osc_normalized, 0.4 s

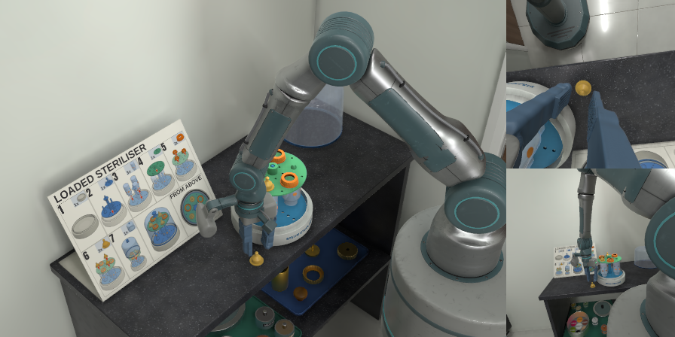R 476 171 874, 0 0 -100, 50 86 0, 32. Base. Camera -221 1066 2101, 46 -60 -65, -80 -60 -1

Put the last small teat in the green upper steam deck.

[-0.001, 0.001, -0.180, 0.000, 0.000, 0.000, 0.28, 0.000, 0.000, 0.000]
